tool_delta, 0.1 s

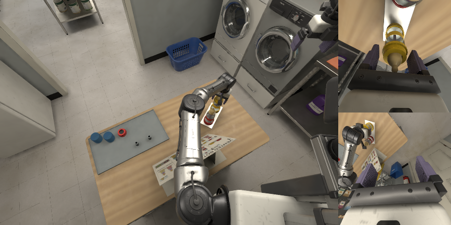R 519 418 514, 0 100 0, 99 0 -13, 94. L 295 860 580, 0 100 0, -86 0 52, 69. Base. Camera 1002, -3 87 49, 100 4 0

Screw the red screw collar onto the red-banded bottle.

R500500500 L500500494 B500500500
